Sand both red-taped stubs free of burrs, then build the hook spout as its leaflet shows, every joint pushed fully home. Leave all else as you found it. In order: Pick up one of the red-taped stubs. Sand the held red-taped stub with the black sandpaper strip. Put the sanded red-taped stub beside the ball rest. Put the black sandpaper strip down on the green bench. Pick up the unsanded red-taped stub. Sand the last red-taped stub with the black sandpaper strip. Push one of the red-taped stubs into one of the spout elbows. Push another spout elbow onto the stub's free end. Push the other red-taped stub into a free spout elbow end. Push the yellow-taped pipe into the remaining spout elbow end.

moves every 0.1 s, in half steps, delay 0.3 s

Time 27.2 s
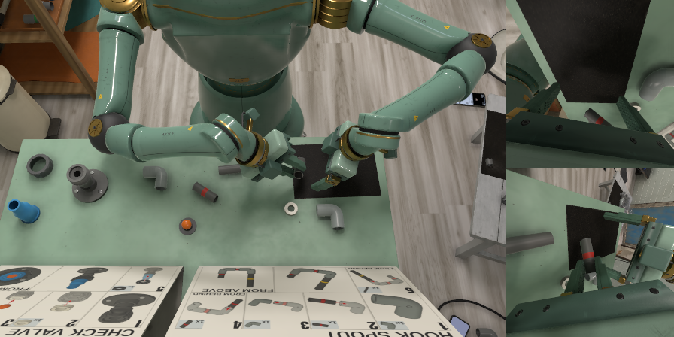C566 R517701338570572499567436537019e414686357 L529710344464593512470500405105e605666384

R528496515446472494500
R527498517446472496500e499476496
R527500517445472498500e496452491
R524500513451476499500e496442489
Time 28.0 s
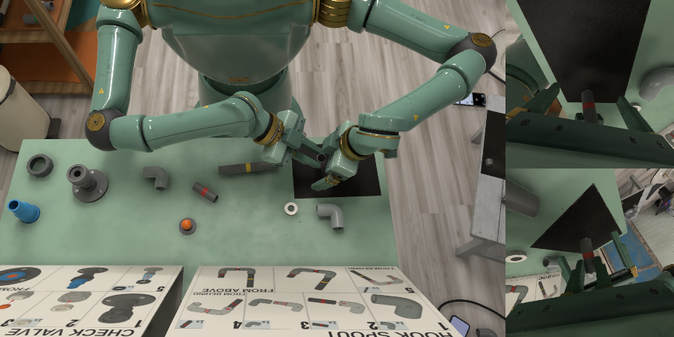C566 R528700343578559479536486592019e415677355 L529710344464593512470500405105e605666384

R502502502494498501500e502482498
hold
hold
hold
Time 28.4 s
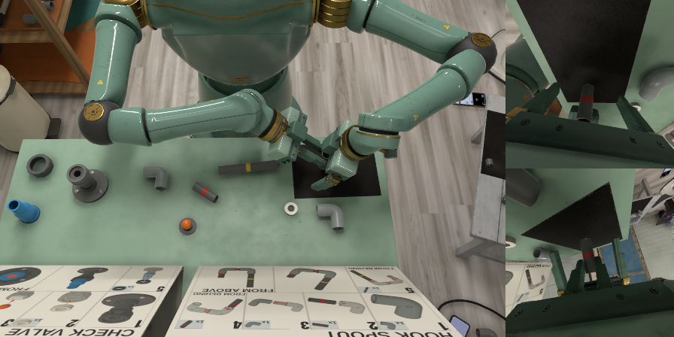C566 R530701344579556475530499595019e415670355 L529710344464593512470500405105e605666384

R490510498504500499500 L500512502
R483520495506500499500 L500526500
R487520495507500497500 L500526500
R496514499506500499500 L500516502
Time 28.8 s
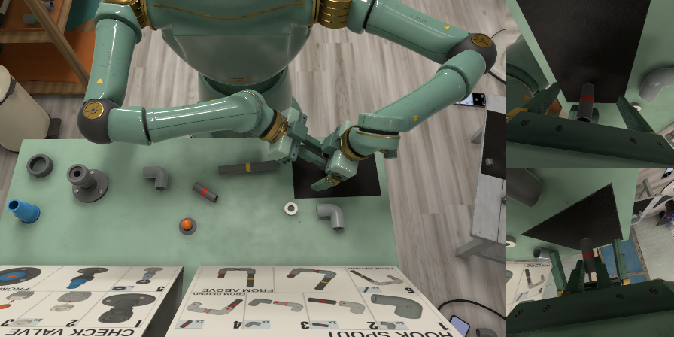C566 R530701344579556475530500595019e415671355 L529710344464593511470500405105e605666384

L500506502
R500502502 L500502500
R498502500500500500500 L500500500
hold
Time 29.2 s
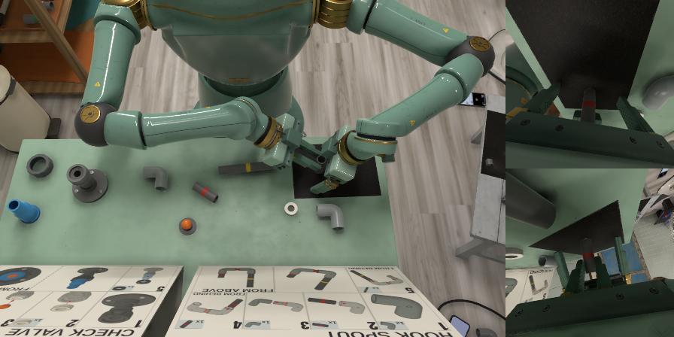C566 R528705343580556478530495595019e413673355 L529715344464593512470500405105e605668384

R499502496
R494502479e494486499 L500502502
R487504459e492472501 L500504502
R490504466500500502500e494474499
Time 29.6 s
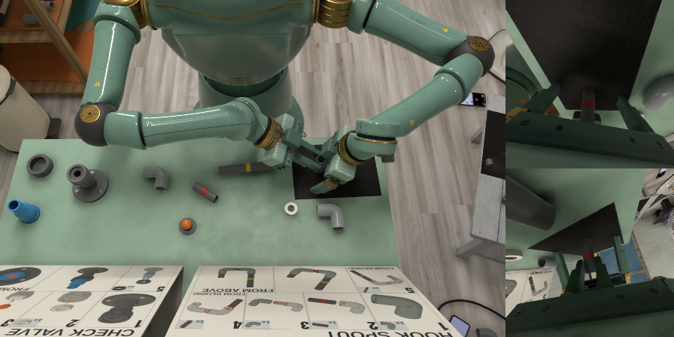C566 R528705343580556478530495595019e412674355 L529715344464593511470500405105e605668384

R498504491501500504500
R513504541501500506500 L500504500
R523504575
R519504561499502504500
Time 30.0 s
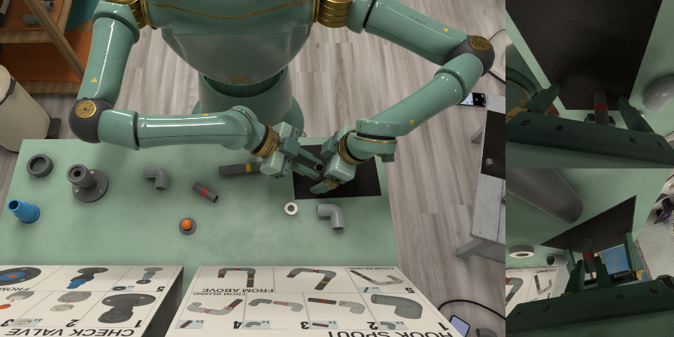C566 R527705338580555478529495595019e411669355 L529716344464593511470500405106e605669385

R509504520499500504500
R490504464
R479504425499500506500
R481504436
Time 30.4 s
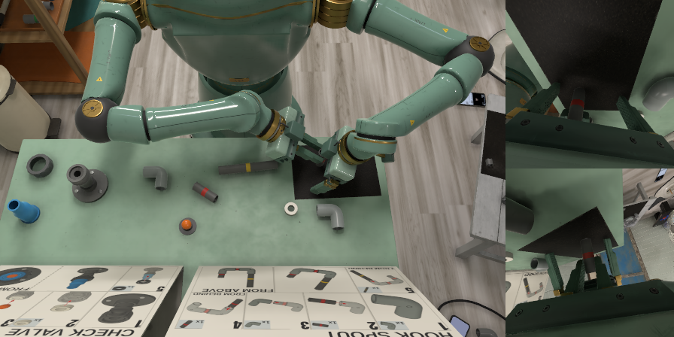C566 R530705348579557477530496595019e416669355 L529716344464593511470500405105e605669384

R494504479
R511504539497500504500
R524504578497500504500
R521504565497500504500
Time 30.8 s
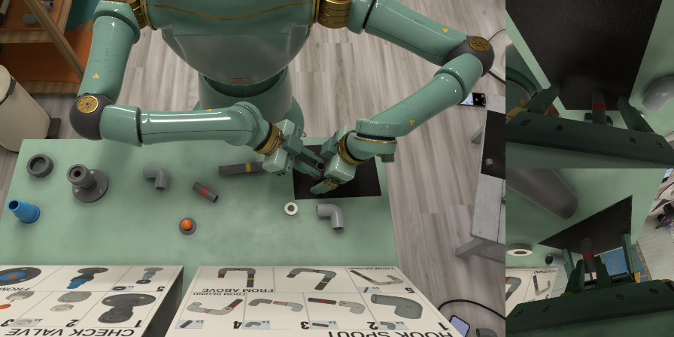C566 R527705338578559478530497595019e413666355 L529716344464593511470500405105e605669385

R508504522497500504500
R488504463
R477504425498500502500
R479506437
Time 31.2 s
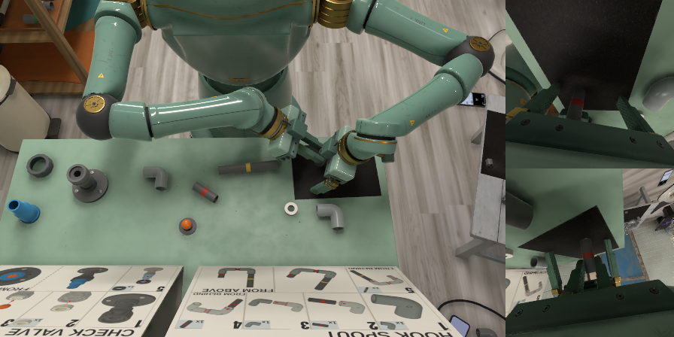C566 R530705348577560476530500595019e417666355 L529716344464593511470500405105e605669384

R493506480496500501500
R513504539
R524504578496502501500
R519504564
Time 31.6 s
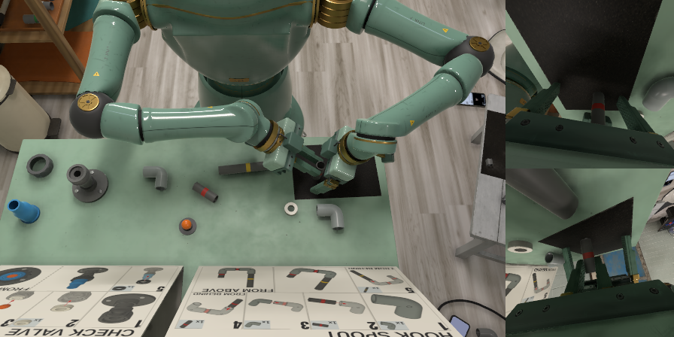C566 R527705338577559475530501596019e414665355 L529716344464593511470500405105e605669385

R506504523498500500500
R488504463498498498500
R477504427e469508502
R479504437e477506502
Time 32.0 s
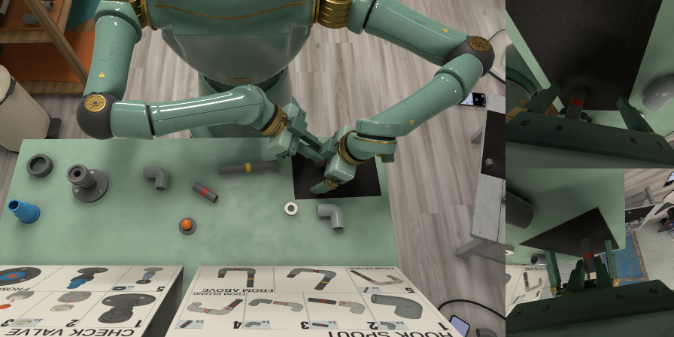C566 R530705349576558473531505595019e417666355 L529716344464593511470500405105e605669384

R493504480498500498500e492508501
R513504539
R522504579498500498500
R518504566500500498500
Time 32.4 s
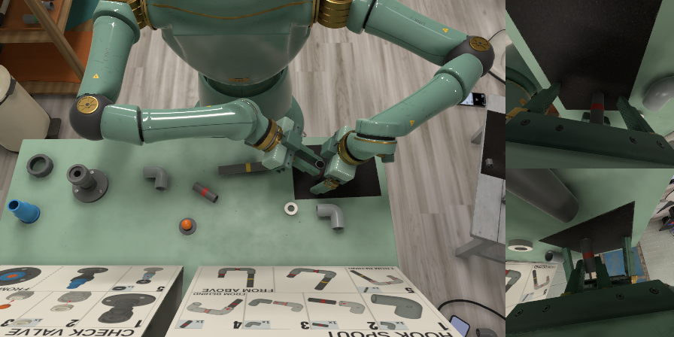C566 R527705338578557473530505595019e413667355 L529716344464593511470500405105e605669385

R506504521
R488504463502500498500
R477504425503500496500
R479504437
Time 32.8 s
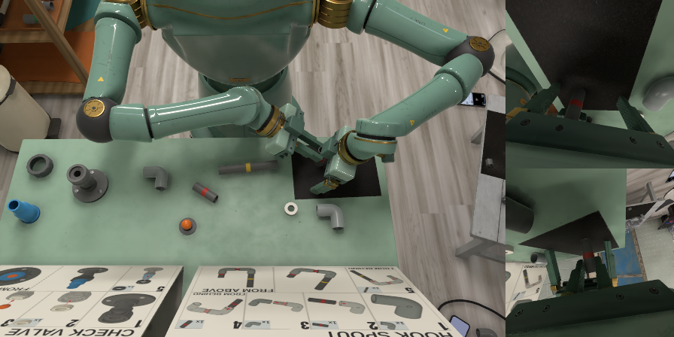C566 R530705349579554472530506595019e416669355 L529716344464593511470500405105e605669384

R493504482500500498500
R511504541500500498500
R522502577502500498500
R519502564504500499500
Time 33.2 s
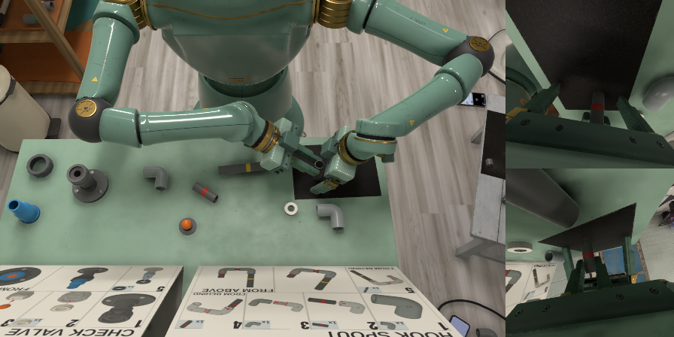C566 R526705338580553473530504595019e411669355 L529716344464593511470500405105e605669385

R507502520
R487504461502498498500
R476504422504500499500
R479504437
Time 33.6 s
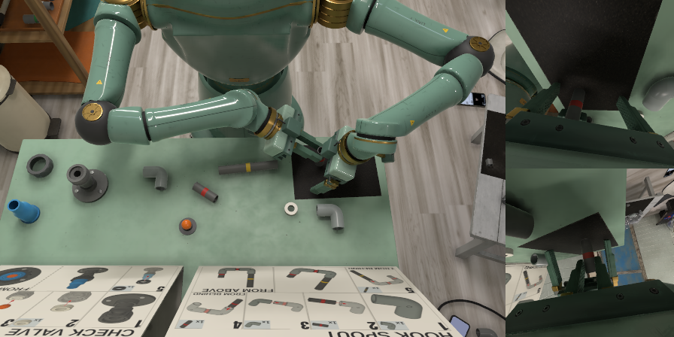C566 R530705349581552473530502595019e414672355 L529716344464593511470500405105e605669384

R492504476502502500500
R512504537502500500500
R523502573504500501500
R517502560
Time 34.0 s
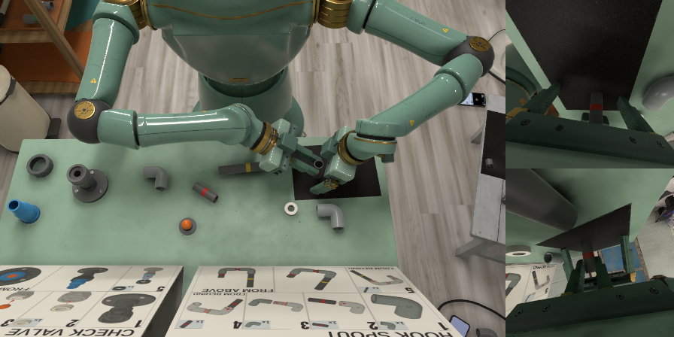C566 R526705338582551475530499596019e410671355 L529716344464593511470500405106e605669384

R507502520504500503500
R489504461506500503500
R478504423
R480504433504500503500
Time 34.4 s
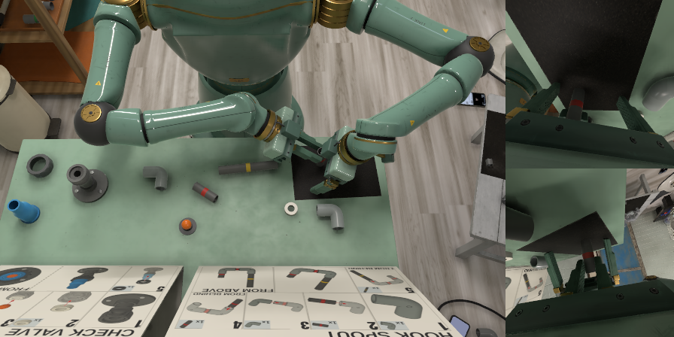C566 R529705349582551475530498595019e413673355 L529716344464593511470500405106e605669384

R492504476503502505500
R512504537
R523504575501502504500
R521504563501500504500
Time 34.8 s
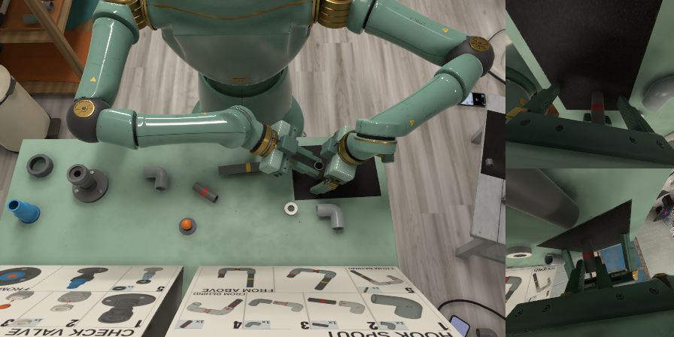C566 R526705338582553478529495596019e410668355 L529716344464593511470500405105e605669385

R509504528503498505500
R495504483
R489504459501500504500
R490504466
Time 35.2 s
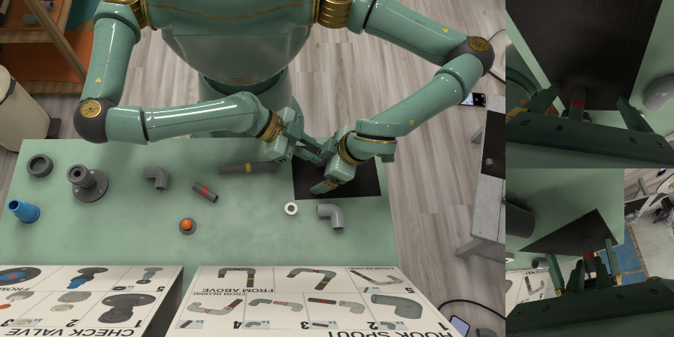C566 R530705348580555477530495595019e414669355 L529716344464593511470500405105e605669384

hold
R499504496
hold
R499504494
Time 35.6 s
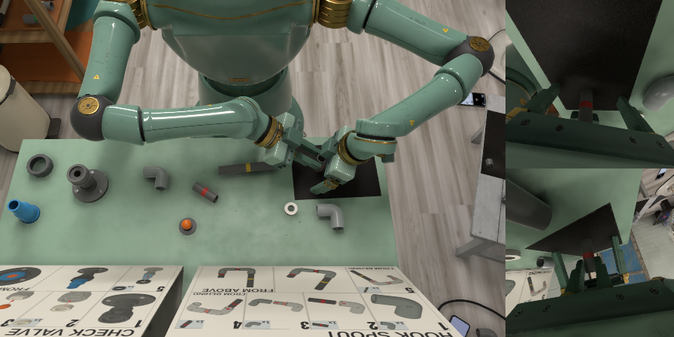C566 R528705343580556478530495595019e413667355 L529716344464593511470500405105e605669384

R492504476500500500500
R490504468500500498500
R502506513498502498500
R517504564496502497500e514534501
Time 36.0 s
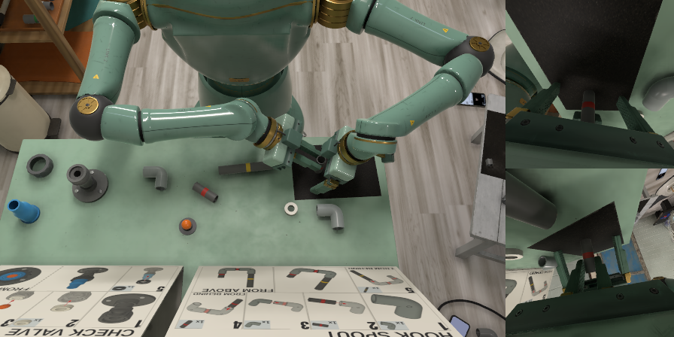C566 R528705341580556478529495595019e412667355 L529716344464593511470500405105e605669384

R517502562496502497500e514532501
R506502521496500497500e504514501
R488504463
R475504424496500499500
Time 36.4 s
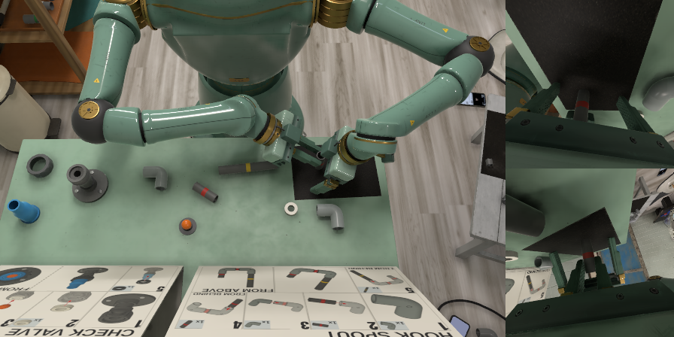C566 R529705348581553476530496595019e413672355 L529716344464593511470500405105e605668385

R479504437494500501500
R493504482493500503500
R511504539495502505500
R524502578495502505500
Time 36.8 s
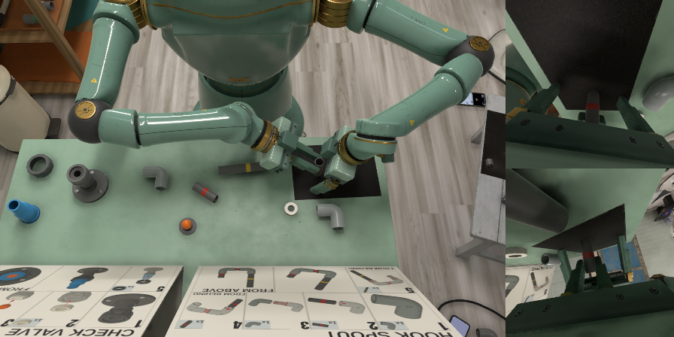C566 R526705339583550475529499596019e410670355 L529716344464593511470500405105e605668385

R521502563495502505500
R508504522497500506500
R488504463499500506500
R477504425501500506500
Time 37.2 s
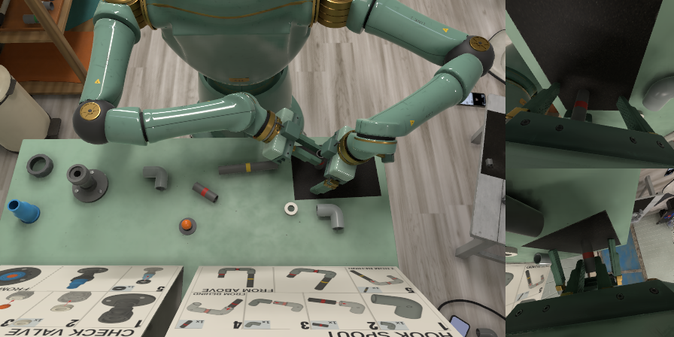C566 R530705349581552472531504595019e414671355 L529716344464593511470500405105e605668385

R481504436501500506500
R496504479502500509500
R513504539
R526504578503500507500
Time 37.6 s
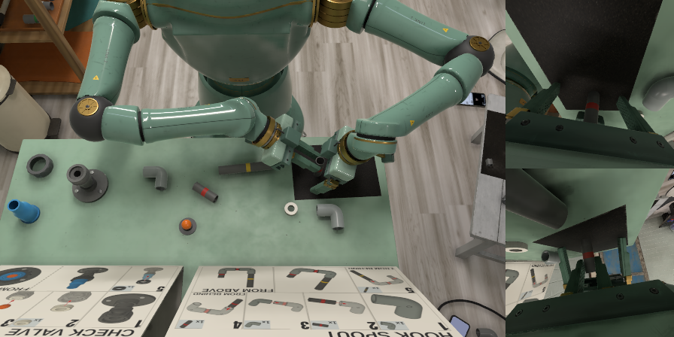C566 R527705339579554472530505595019e412667355 L529716344464593511470500405105e605668385

R523504565505500505500
R509506520507500505500
R489506459508500503500
R478506423506500503500
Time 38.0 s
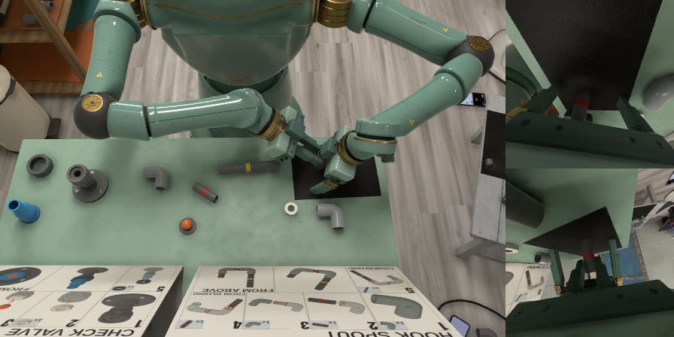C566 R530705349577558473530505595019e417665355 L529716344464593511470500405105e605668385

R481506436506500501500
R492506476506500501500
R510506536506500499500
R523506573504502499500
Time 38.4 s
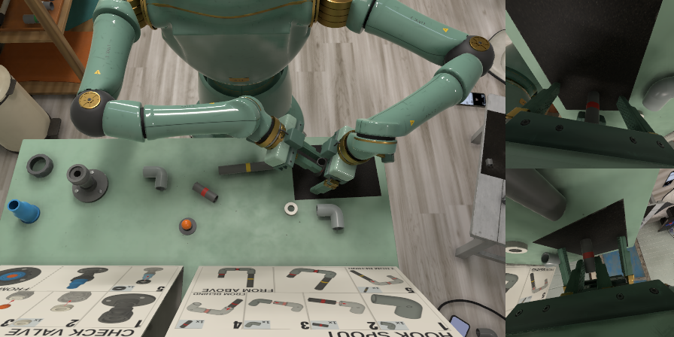C566 R527705338577559476530501596019e414663355 L529716344464593511470500405105e605668385

R519504561504502499500
R508504524505500497500
R493504484
R487504463503500496500
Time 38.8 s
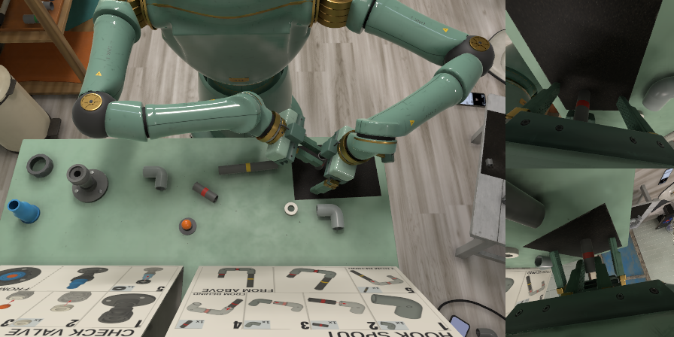C566 R530705348577559477531497595019e416665355 L529716344464593511470500405105e605668385

R489504470
hold
hold
R500504498500500500500
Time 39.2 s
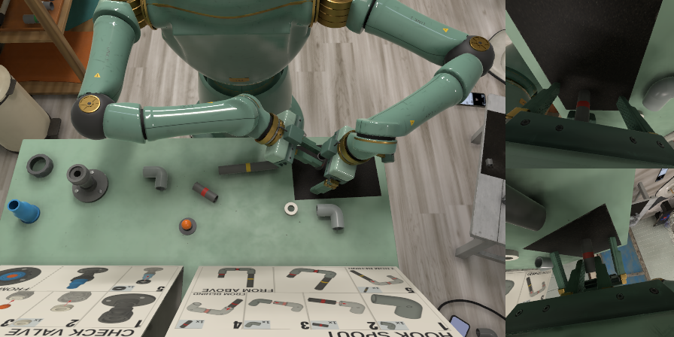C566 R528705343580557478530495595019e413666355 L529716344464593511470500405105e605668385

hold
hold
R492504476498502498500e487516502
R486504465499502492500e479524502
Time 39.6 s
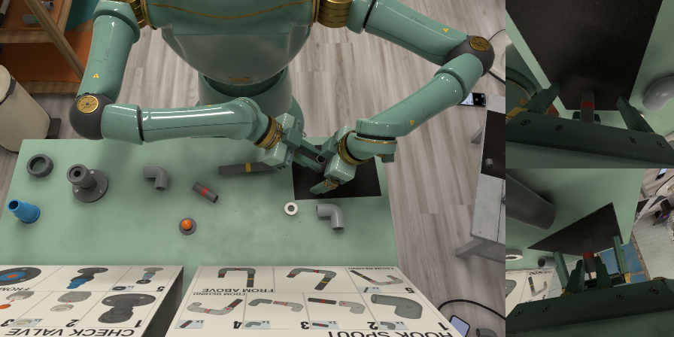C566 R528705343580556478530495595019e413667355 L529716344464593511470500405105e605668385

R498504510499500492500e489532502
R517504564497500493500e510538500
R517502562497502495500
R506502521
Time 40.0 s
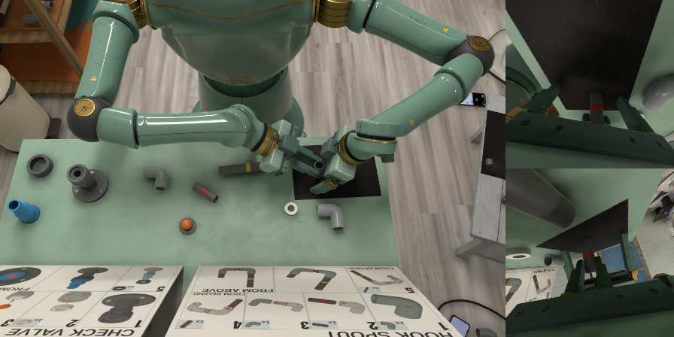C566 R527705341582552478529494595019e410671355 L529716344464593511470500405105e605668385

R488504463498500500500
R475504424496500499500
R479504437496500499500
R492504478496500501500
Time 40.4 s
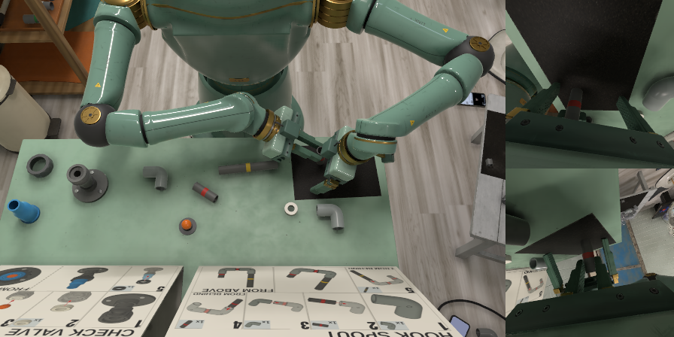C566 R528705346584550476530495595019e411674355 L529716344464593511470500405105e605668385

R511504539
R522502577496502501500
R521502565496502501500
R506502521498500502500
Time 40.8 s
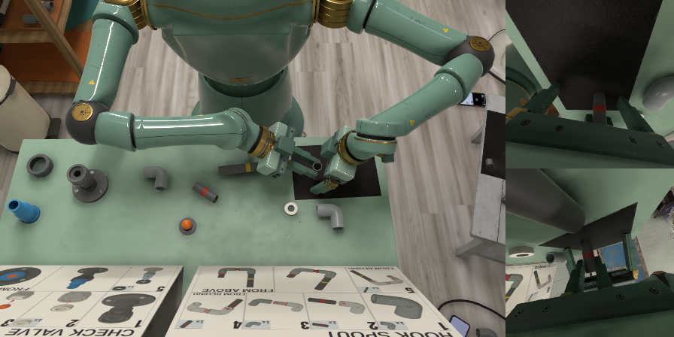C566 R527705341584548475529498596019e409673356 L529716344464593511470500405105e605668385

R488502463
R477504425500500502500
R479504435502500500500
R492504476506500501500
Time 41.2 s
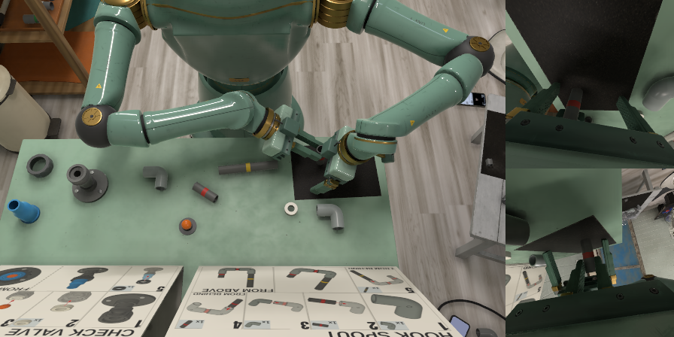C566 R528705346584548474530500595019e411675355 L529716344464593511470500405105e605668384

R510504534508500501500
R523502573508500503500
R519502562508500503500
R508504522506500503500
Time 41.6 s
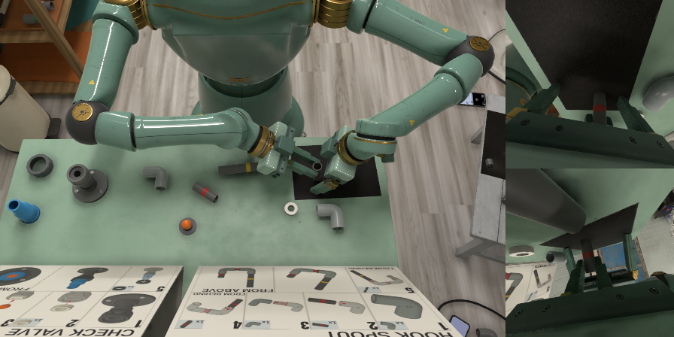C566 R527705341584548476529497596019e409673356 L529716344464593511470500405105e605668385

R497506481504500509500
R493506460505500517500
R492506466
R495506483
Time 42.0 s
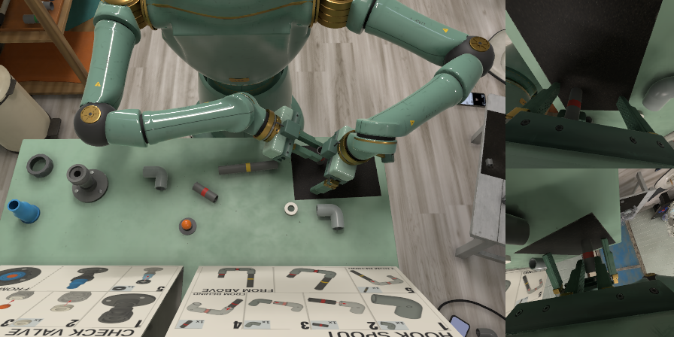C566 R529705347583551478529494595019e412672355 L529716344464593511470500405105e605668385

hold
hold
R500488498 L500492502
R497470495502504502500 L500480502502498500490
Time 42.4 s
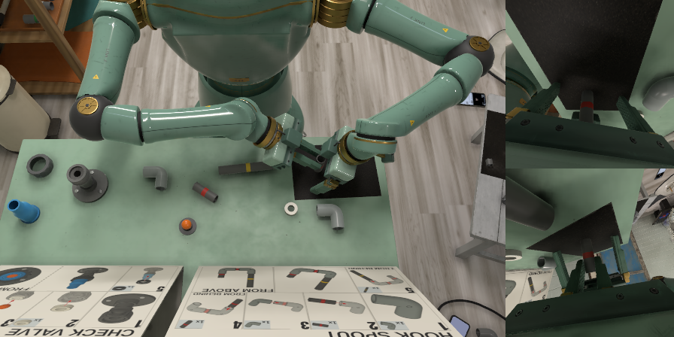C566 R528705343580556479530494595019e413667355 L529716344464593511470500405105e605668385

R483454493516516501500 L492468499504490499491
R463450489533532500500 L482464497509482498492
R454460485541542497500 L472470495513474496500
R454470483543544498500 L470478495515468495492
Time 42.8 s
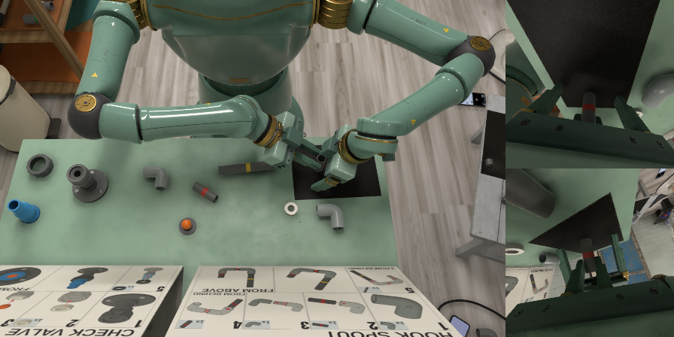C566 R527699342579558477534490593019e412663355 L529712344464593511473501404096e605667384

R456478486543546496500 L469484492515464495500
R456482486542546495500 L469488494515464495494
R454486485540546495500 L469490494515462495500
R454488485538548495500 L469490494515462495494
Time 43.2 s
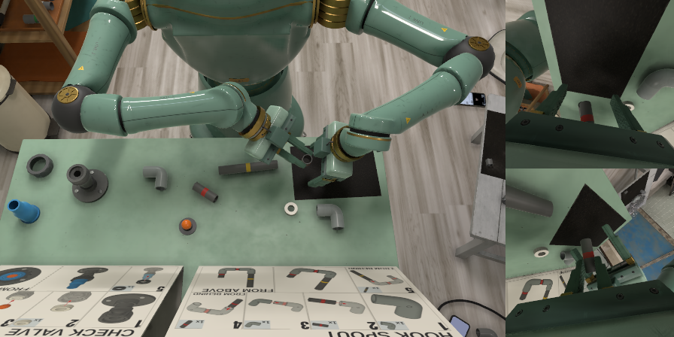C566 R517692339572564472560462571019e406660356 L523707342464593513495512401080e601663379

R456490486538550493500 L469492494515464495500
R456490484536550492500 L469492494515464495495e473474479
R456494486536550492500 L469494492516462493500e477478482
R456494486534550492500 L469494492516462493495e475480481
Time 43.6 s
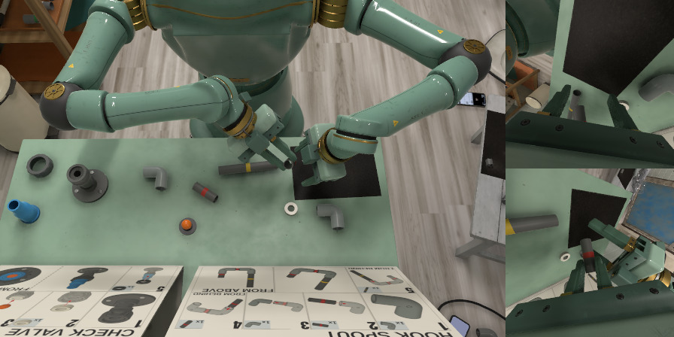C566 R507690336565569468576444532019e400660357 L516705341465592514523523405068e596660374

R455496488532552490500 L470494495515464495500
R456496486532552490500 L470494495515464495495
R456496486530554489500 L469496494516462493500
R454498485528554489500 L467496492516462493495
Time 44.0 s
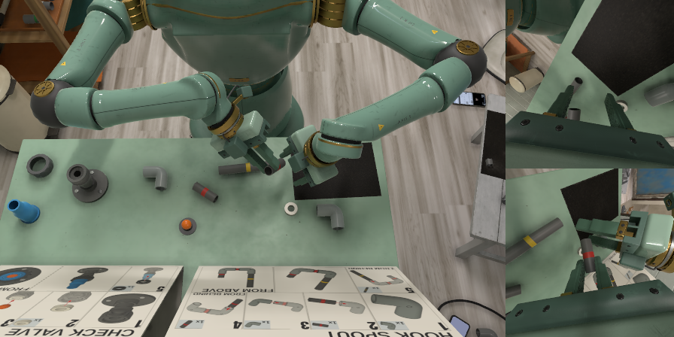C566 R498689333557574463576436488019e396660359 L510704339465592515548532418058e590655370

R455498488527554489500 L469496494516462493500
R456500486527554489500 L469494494516462493496
R456500486527556487500 L469496494515462495500
R454502485525556486500 L469496494515462495500
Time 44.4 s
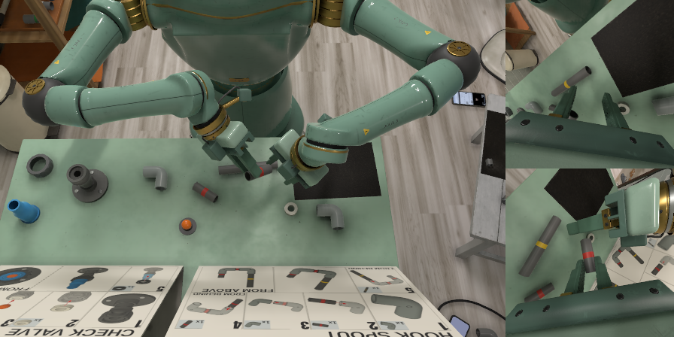C566 R487689330547578459553438443019e392660360 L502703337466592517573537442044e584651366

R455502488521556486500 L469498494516462493500
R455502488521556486500 L469496492516462491500
R454504487519558485500 L469498494516462493500
R454504485519558485500 L469498494516462493500
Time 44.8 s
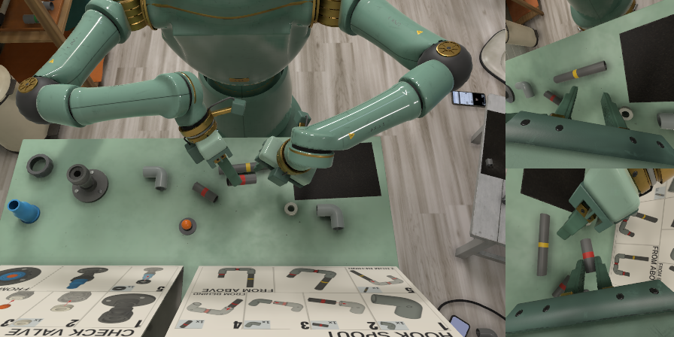C566 R478689327538581456518446417019e388661362 L495703336466592518587538470044e578648364

R455506488517558485500 L469500494516462493500e463476491
R456506486515558484500 L467498492516462491500e461478491
R455508488513558484500 L469496492516462491500e465490490
R454510487512558482500 L469498492516462493500e474504489
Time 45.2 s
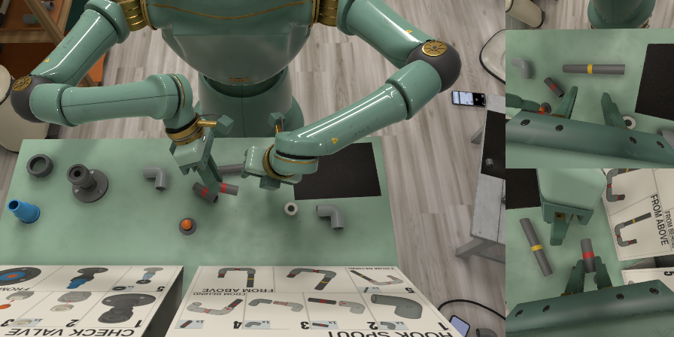C566 R469690324530583453480458412019e384662363 L490703335466592519593536496044e571643361

R454510487510560481500 L469498494514462492500e474512487
R455512488510560481500 L469500494514462490500e470512486
R456514486507558483500 L469502494516462491500e472516487
R454516485505558483500 L467502492516462491500e472520487
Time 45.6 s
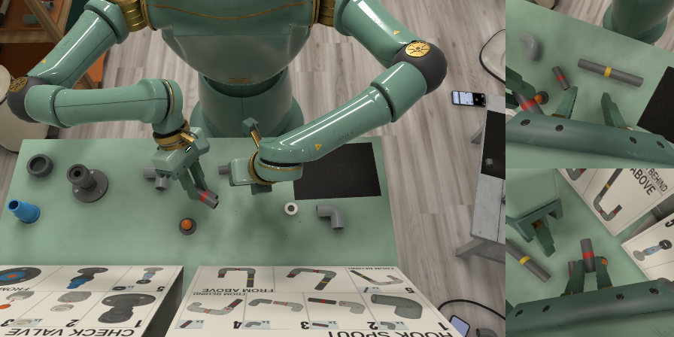C566 R458693321519585450435472429019e381664365 L482703333466592520592527530044e564643359

R454520487506560481500 L469500494516462491500e470520486
R453524489504560480500e481504513 L469500494514464490500e470516488
R454532487502558480500e479494514 L469502494514464490500e471518491
R455536490499556482500e479496514 L469502494514466492500e471520491
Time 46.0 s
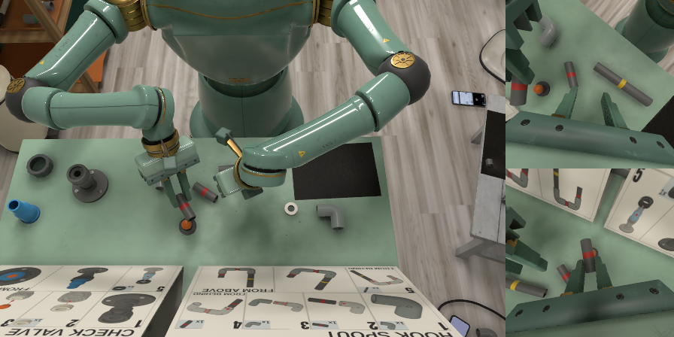C566 R449696318510585449411484457019e378668367 L476703331467592522583517554044e557647356

R463544491501546486500e484504511 L473502493512468492500e473514493
R473546493500532490500e488506510 L477502494509474494500e474500495
R486538497499516494500e491506506 L482502499507480495500e480496498
R496528501e495504503 L486502497505486497500
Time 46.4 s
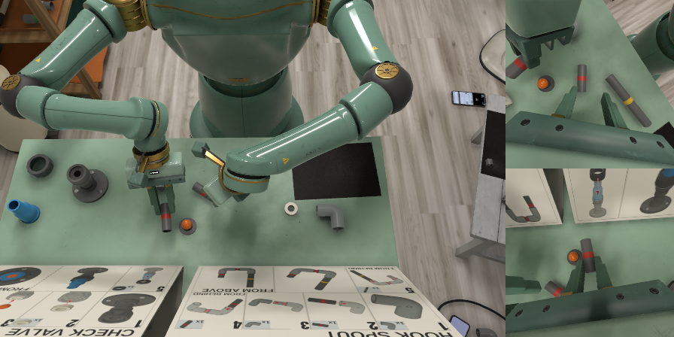C566 R440705315500585447400497495019e374668370 L470704330467591523567506574044e551650354

R500516502 L492500499502490498500
R500508502500500500518
hold
L500500502500500500500
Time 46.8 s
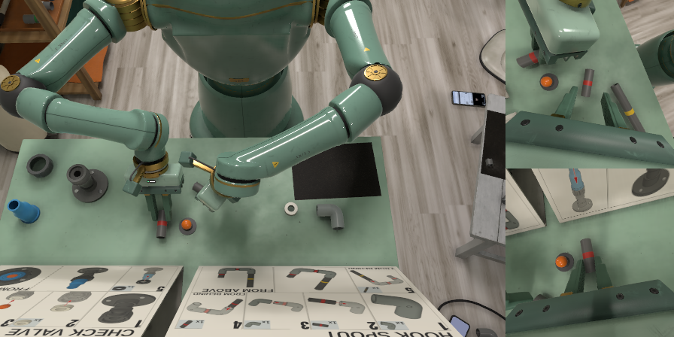C566 R438711315499585447400500503019e373669371 L466704329467591523558500582044e547650354

hold
hold
hold
L494516501
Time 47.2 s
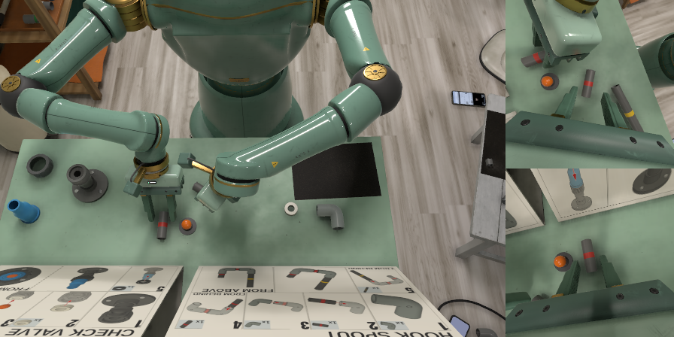C566 R438712315498585447400500503037e373669371 L466705329467591523558500582044e547650354

L489534502500498500500
L489542502
L494538501500498500500
L498528500
L500514500500498500460
